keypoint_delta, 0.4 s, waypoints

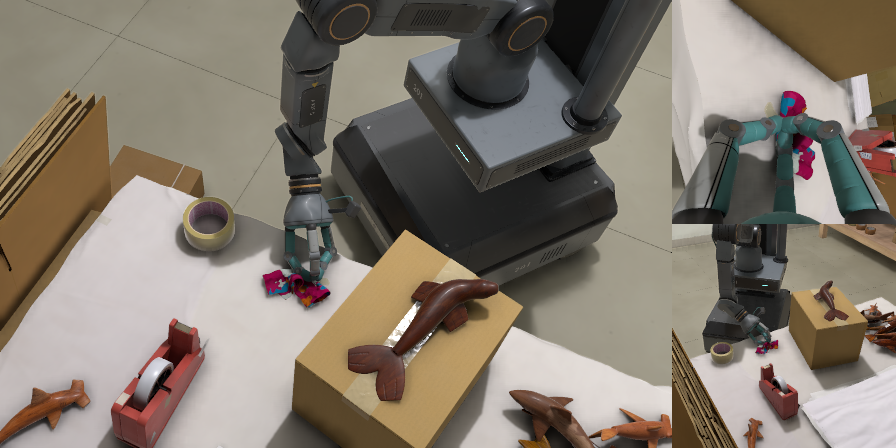R 50 1294 708, 13 55 -83, -81 -43 -40, 0, tips 0 -8 143, 4 1 141, -5 5 142. Camera 1708, 6 84 53, 100 -7 0

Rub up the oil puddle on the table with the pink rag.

R475501485517508508485491492t500520487i478489482m524484479
